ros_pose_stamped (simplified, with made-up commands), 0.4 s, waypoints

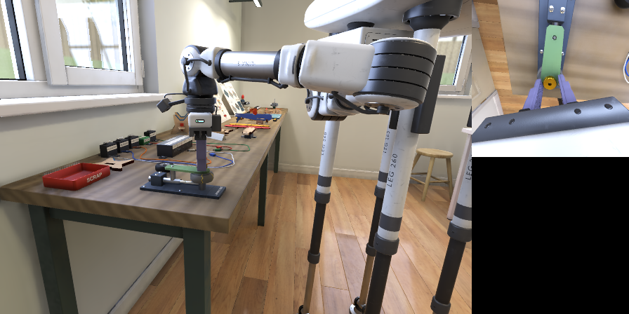R 605 77 73, -1 1 -100, -14 -99 0, 31. Base. Camera 673 672 252, -23 -94 -26, -97 24 2
pose: {position: {x: 0.6055, y: 0.0765, z: 0.0727}, orientation: {x: -0.997, y: 0.072, z: 0.005, w: 0.003}}
gripper: {position: 0.0312}
base: {forward: 0.0000, left: 0.0000, turn_left: 0.000}

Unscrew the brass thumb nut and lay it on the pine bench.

pose: {position: {x: 0.6055, y: 0.0766, z: 0.0728}, orientation: {x: -0.865, y: 0.501, z: 0.006, w: 0.000}}
